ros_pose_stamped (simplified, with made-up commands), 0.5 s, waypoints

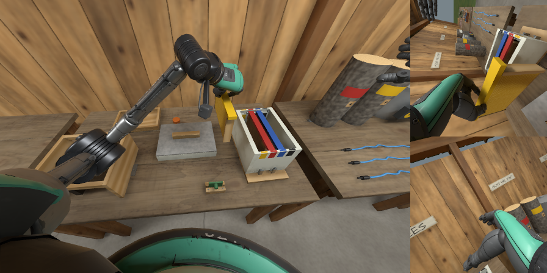R 447 -319 483, 65 74 -20, 75 -57 34, 96, tips 15 -12 123, 21 106 124, 4 106 125, -13 107 122, -28 104 102. L 509 21 335, 63 19 -75, -28 96 0, 10, tips 17 -30 124, 17 -64 126, 7 -45 63, -10 -43 56, -22 -42 51. Base. Head 10 47. Camera 87 14 587, 65 12 -75, 17 -99 0
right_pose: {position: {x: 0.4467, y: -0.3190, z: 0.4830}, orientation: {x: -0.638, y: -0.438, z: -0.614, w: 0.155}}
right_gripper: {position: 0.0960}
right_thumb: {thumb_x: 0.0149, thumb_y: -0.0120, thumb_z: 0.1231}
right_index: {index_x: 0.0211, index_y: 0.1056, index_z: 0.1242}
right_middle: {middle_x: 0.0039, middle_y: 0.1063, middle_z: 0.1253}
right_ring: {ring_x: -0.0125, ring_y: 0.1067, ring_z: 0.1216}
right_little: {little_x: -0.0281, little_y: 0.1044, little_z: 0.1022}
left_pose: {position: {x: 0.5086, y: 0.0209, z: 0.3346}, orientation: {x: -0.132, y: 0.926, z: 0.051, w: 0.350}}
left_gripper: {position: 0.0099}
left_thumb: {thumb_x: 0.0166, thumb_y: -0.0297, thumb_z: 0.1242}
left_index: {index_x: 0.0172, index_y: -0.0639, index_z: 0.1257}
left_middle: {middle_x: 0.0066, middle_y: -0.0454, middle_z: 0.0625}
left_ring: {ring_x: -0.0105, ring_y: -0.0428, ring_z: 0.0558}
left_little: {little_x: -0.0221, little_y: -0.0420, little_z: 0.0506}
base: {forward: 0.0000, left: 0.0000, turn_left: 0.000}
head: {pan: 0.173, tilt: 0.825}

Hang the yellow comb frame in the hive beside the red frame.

right_pose: {position: {x: 0.4461, y: -0.3193, z: 0.4832}, orientation: {x: -0.638, y: -0.438, z: -0.614, w: 0.155}}
left_pose: {position: {x: 0.5280, y: -0.1162, z: 0.3188}, orientation: {x: -0.130, y: 0.925, z: 0.049, w: 0.354}}
left_gripper: {position: 0.0000}
left_thumb: {thumb_x: 0.0173, thumb_y: -0.0498, thumb_z: 0.1173}
left_index: {index_x: 0.0193, index_y: -0.0430, index_z: 0.1179}
left_middle: {middle_x: 0.0066, middle_y: -0.0446, middle_z: 0.0631}
left_ring: {ring_x: -0.0107, ring_y: -0.0431, ring_z: 0.0558}
left_little: {little_x: -0.0217, little_y: -0.0420, little_z: 0.0505}
base: {forward: 0.0001, left: -0.0001, turn_left: 0.000}
